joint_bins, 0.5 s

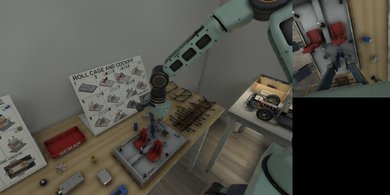R joints 22 41 37 112 -38 39 -51, 480 61 57, 0 0 -100, 100 1 0, 18. Torso joints 343. Base. Camera 170 442 596, 57 -58 -59, -69 -72 4

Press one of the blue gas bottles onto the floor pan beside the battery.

128 128 128 128 128 127 128 61 128 128 128 128
